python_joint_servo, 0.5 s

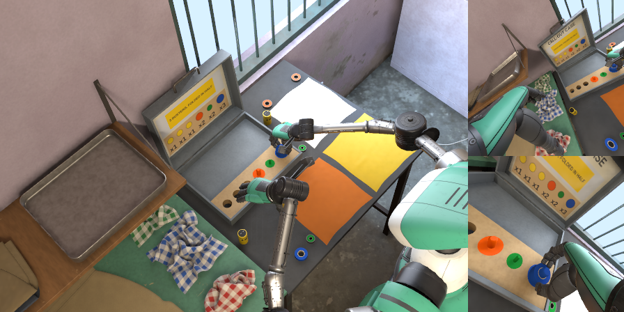R joints 81 34 -83 62 -129 53 -132, 704 -234 65, 0 -1 -100, 99 -14 0, 37, tips 15 19 125, 24 71 125, 6 70 125, -10 43 56, -22 42 51. L joints 110 44 -69 108 73 -97 59, 512 125 395, 0 0 -100, -100 0 0, 96, tips 15 12 123, 21 -106 124, 4 -106 125, -13 -107 122, -28 -104 102. Torso joints 220. Base. Camera 37 689 1751, 39 -39 -83, -80 -59 -10
right.servo_j([1.413, 0.593, -1.451, 1.087, -2.251, 0.917, -2.308])
right.gripper.move(0.037)
right.move_thumb(0.015, 0.019, 0.125)
right.move_index(0.024, 0.071, 0.125)
right.move_middle(0.006, 0.070, 0.125)
right.move_ring(-0.010, 0.043, 0.056)
right.move_little(-0.022, 0.042, 0.051)
left.servo_j([1.911, 0.777, -1.209, 1.892, 1.275, -1.697, 1.038])
left.gripper.move(0.096)
left.move_thumb(0.015, 0.012, 0.123)
left.move_index(0.021, -0.106, 0.124)
left.move_middle(0.004, -0.106, 0.125)
left.move_ring(-0.013, -0.107, 0.122)
left.move_little(-0.028, -0.104, 0.102)
torso.move(0.220)
base.move(0.000, 0.000, 0.000)

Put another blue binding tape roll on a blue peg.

right.servo_j([1.411, 0.595, -1.448, 1.087, -2.250, 0.915, -2.299])
right.gripper.move(0.043)
right.move_thumb(0.015, 0.015, 0.125)
right.move_index(0.024, 0.074, 0.125)
right.move_middle(0.007, 0.074, 0.125)
right.move_ring(-0.010, 0.042, 0.057)
right.move_little(-0.021, 0.041, 0.052)
